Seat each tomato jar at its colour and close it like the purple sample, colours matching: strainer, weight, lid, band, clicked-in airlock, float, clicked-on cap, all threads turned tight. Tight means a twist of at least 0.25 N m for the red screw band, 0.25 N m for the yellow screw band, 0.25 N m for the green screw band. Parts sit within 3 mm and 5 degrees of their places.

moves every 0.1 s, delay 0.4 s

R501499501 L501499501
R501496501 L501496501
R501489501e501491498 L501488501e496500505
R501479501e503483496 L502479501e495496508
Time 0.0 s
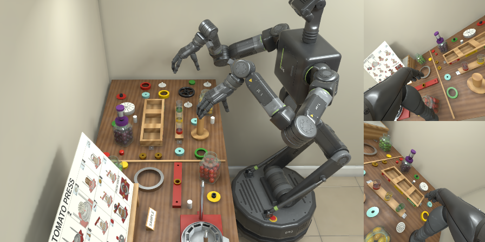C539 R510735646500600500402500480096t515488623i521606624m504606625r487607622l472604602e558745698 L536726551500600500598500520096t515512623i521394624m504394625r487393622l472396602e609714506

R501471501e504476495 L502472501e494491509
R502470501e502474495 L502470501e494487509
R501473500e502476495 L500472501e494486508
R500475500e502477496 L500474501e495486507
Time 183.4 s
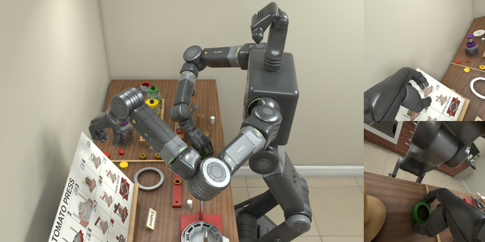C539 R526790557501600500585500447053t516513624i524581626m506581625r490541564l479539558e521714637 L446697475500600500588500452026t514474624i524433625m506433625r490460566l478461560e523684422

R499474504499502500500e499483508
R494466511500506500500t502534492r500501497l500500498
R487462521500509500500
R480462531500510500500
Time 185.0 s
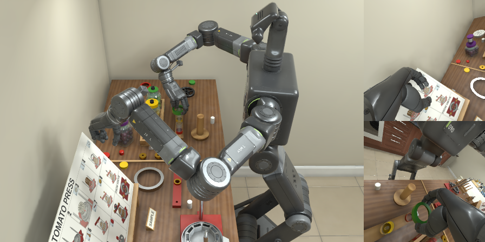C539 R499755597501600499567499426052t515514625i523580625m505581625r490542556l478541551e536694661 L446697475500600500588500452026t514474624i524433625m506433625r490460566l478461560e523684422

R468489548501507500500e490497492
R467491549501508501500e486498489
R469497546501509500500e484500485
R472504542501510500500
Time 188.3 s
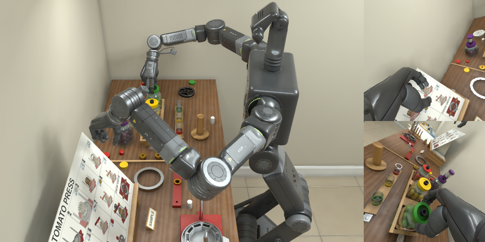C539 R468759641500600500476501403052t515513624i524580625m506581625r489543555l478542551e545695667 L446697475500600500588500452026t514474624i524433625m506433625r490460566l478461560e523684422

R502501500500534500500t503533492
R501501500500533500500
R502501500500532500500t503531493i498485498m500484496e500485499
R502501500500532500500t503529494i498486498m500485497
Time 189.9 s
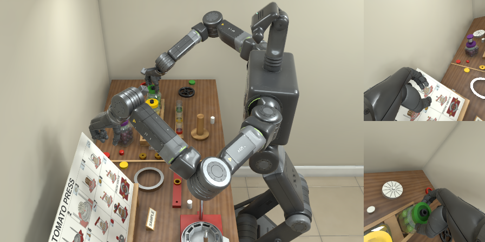C539 R468759641499600500456500590052t514513624i524580625m506581625r489543555l478542551e542684665 L446697475500600500588500452026t514474624i524433625m506433625r490460566l478461560e523684422

hold
hold
R501500500500498499500t503526495i499487498m499487497
R501500500500493499500t501511499i500495500m500495499
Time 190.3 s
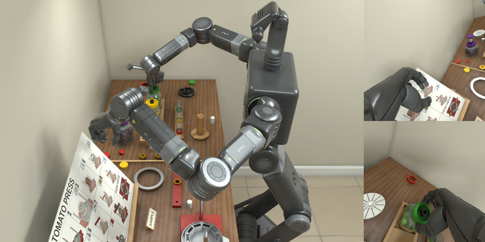C539 R468759641499600500512500599052t515513624i524580625m507581625r489543555l478542551e530688655 L446698475500600500588500452026t514474624i524433625m506433625r490460566l478461560e523684422

R501500500500475499500t499500500i500501500m501500500e513493512
R501501500500455500500t499499500i500501500m501501500
R502501500500443500500t500498500i500501500m500501500
R503499501500440500500t500498500i500502500m500502500e543493532
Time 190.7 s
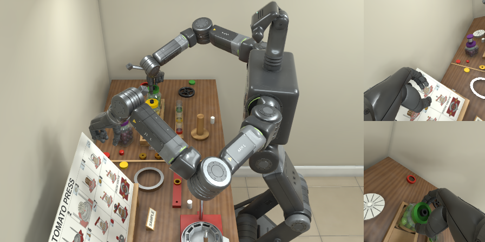C539 R468759641500600501513499599052t516513624i523580625m506581625r489543555l478542551e529688654 L446697475500600500588500452026t514474624i524433625m506433625r490460566l478461560e523684422

R503499501500439500500t500497500i500503500m500503500
R502499500500439500500m500503500e546497527
R502498500500443500500t500498500i500501500m500501500r500500501l500500501
R501498501500448500500t500499500i500499500m500499500r500499504l501498504e529494513
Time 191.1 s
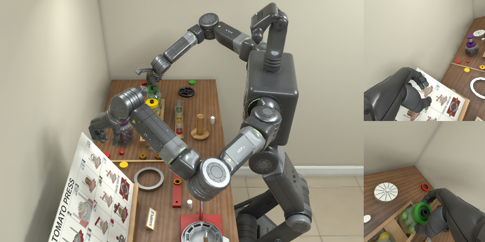C539 R468760641500600501456499590057t515510624i524582625m507583625r489543555l478542551e538686662 L446697475500600500588500452026t514474624i524433625m506433625r490460566l478461560e523684422

R501500501499455500500t500501500i500499500r501497505l500499503
R500499501499462500500r500498506l501498505
R500498501499467500500r500500504l501499504
R500498501500469501500r500501503l501499504
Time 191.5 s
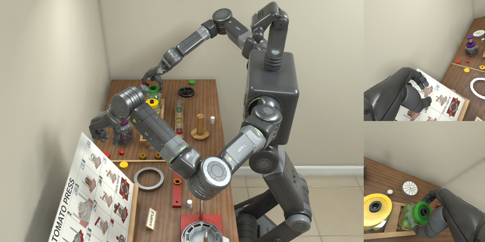C539 R469760641500600501408500540062t515508624i524585625m507586625r489543556l478542551e554684672 L446697475500600500588500452026t514474624i524433625m506433625r490460566l478461560e523684422

R500498501500469501500r500500502
R501499501500468501500r500500502e500520502
R501499500500467500500l500500501e498526500 Le500499500
R502499500500466500500t500501500r500500502e494529498 Le500498500
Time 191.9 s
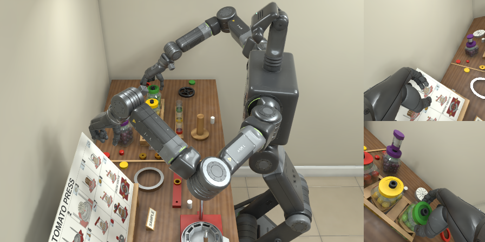C539 R468760641501600500402501481061t515509624i524584625m507584625r490541563l479539557e559683674 L446697475500600500588500452026t514474624i524433625m506433625r490460566l478461560e523684422

R501498500500459500500e483529492
R501499500500452500500
R501499499500445500500
R501499499500441501500t500501500m500499500
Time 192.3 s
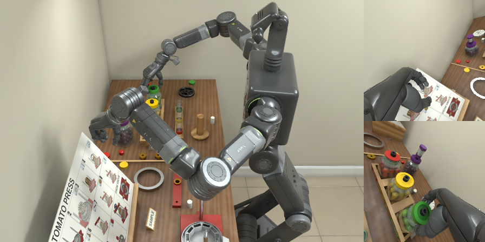C539 R468760641500600500419500442060t515509624i524584625m507584625r490541565l479539559e559689674 L446697475500600500588500452026t514474624i524433625m506433625r490460566l478461560e523684422

R501499499500439500500t500505500m500495500e444505461
R501499499500439500500
R501497499500454500500t500505500m500499500
R502497500501476500500t500509499i500495500m500497499r500500499
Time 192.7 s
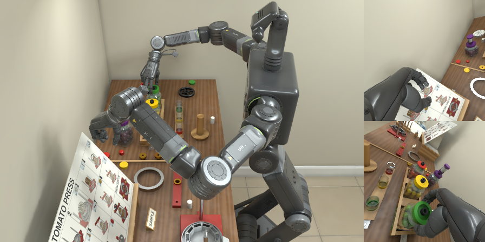C539 R468760641500600500461500408060t515509624i524584625m507584625r490541566l478539559e550698669 L446697475500600500588500452026t514474624i524433625m506433625r490460566l478461560e523683422

R502498501502507500500t500522497i499489499m500491498r500500497l501500498
R502499501502536500500t501533493i499484498m499485496e531497530
R502499502501555500500t502533492m499484496r500500497l501500497
R502499501500561500500t502534492i498483498m500483496r500500497
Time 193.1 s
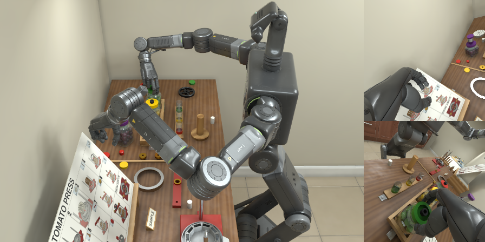C539 R468760641500600498538498408057t516511624i524584625m506582625r490541566l478539559e530700654 L446697475500600500588500452026t514474624i524433625m506433625r490460566l478461560e523683421

R501498500500560501500l500500498e551493533
R500498500500557501500m500482496r500500497l500500498e543484525
R500498500500552501500t504532493i498485498m500484497l500501498e534475518
R500498500500543501500t503528494i498487498m500486497r500501497l500501498e521472511
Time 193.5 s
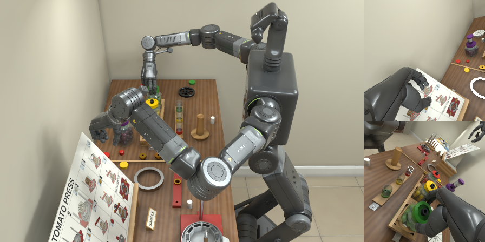C539 R468760641500600500502500400052t515514624i524581625m506581625r490541563l479539557e539699662 L446697475500600500588500452026t514474624i524433625m506433625r490460566l478461560e523684421

R501498500500536501500t503527495m500487498r500501497l500501498
R501499500500534500500m500487497l500501498e507479502
R501499500500533500500t503528494r500501498
R501499500500532500500t502528494l500501499
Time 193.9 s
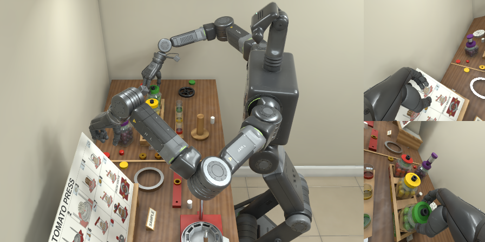C539 R468760641501600500432500427052t515514625i524580625m506581625r490540560l479540554e556694673 L446697475500600500588500452026t514474624i524433625m506433625r490460566l478461560e523684422

R501499500500532500500
R501498500500533500500t502531493i499485498m500485497r499501499
R501498500500539500500
R500498500500545500500i498485498
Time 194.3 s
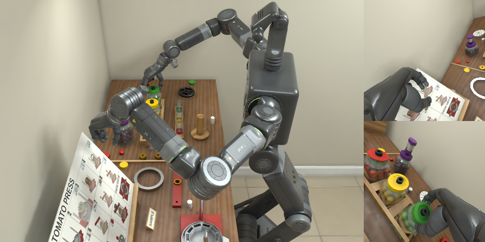C539 R468760641500600500404500470052t515513625i524581625m506581625r490542557l478541552e560686674 L446697475500600500588500452026t514474624i524433625m506433625r490460566l478461560e523683422

R500498500500551500500
R500499500500556500500
R500499500500560500500t503530493i498486498e454501474
R500499501500562500500
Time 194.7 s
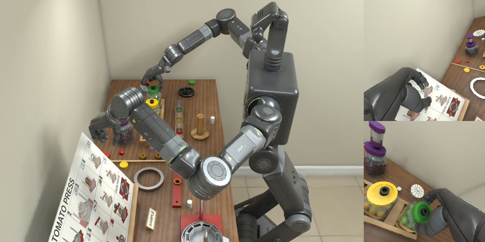C539 R468760641500600500400500510052t515514624i524581625m506581625r490543556l478542551e559685674 L446697475500600500588500452026t514474624i524433625m506433625r490460566l478461560e523683422

R500498501500562499500
R501499501500562499500t503529494m500486497e458508466
R501499500500552499500
R501498500500530500500
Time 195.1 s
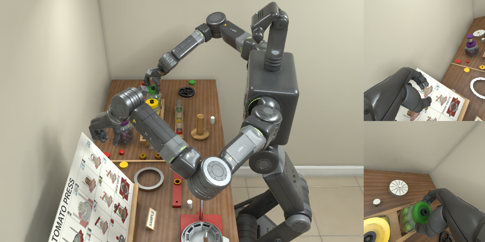C539 R468760641499600500440500580052t515513624i524580625m506581625r489543556l478542551e546687668 L446697475500600500588500452026t514474624i524433625m506433625r490460566l478461560e523683422

hold
hold
hold
Rt504528494i498487498
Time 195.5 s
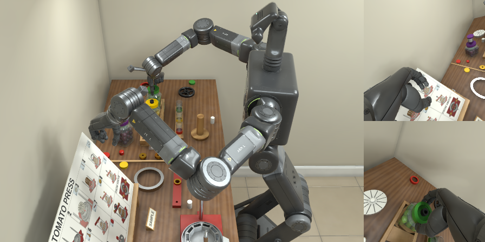C539 R468760641500600501504499600052t515513625i524580625m506581625r489543556l478542551e531689656 L446697475500600500588500452026t514474624i524433625m506433625r490460566l478461560e523684422

hold
hold
R500497501
hold
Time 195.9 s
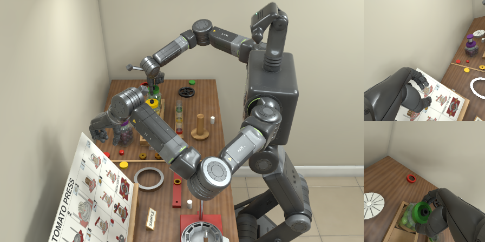C539 R468760641500600500514500599052t515513625i524580625m506581625r489543556l478542551e530690655 L446697475500600500588500452026t514474624i524433625m506433625r490460566l478461560e523684422

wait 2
R501497500500499500500t502520497i499491499m500490498
R501497500500494500500t501506500i500497500m500497500
R501497501500475500500t500499500i500501500m500501500
R501498501500456500500t500499500i500501500m500501500e527491524
R502498500500444500500t500499500i500502500m500502500
